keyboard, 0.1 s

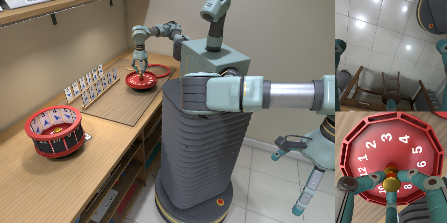R -151 633 1240, 0 100 0, 97 0 -24, 24, tips 0 -19 147, 18 9 146, -17 11 146. L 328 420 295, 0 100 0, -43 0 90, 142, tips 0 82 147, 71 -41 147, -71 -41 147. Base. Camera 759, 2 61 79, 100 -3 0

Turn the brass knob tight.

R> e12 x15 index 0 1 0
